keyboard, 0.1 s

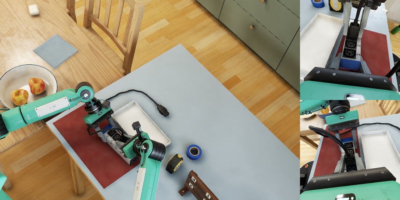R 49 1592 848, -52 67 53, 71 0 70, 31. L -1 1632 892, 51 69 -51, -71 0 -70, 50. Camera 1656, 8 83 55, 99 -10 0

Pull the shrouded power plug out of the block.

R> r3 z14 L> x10
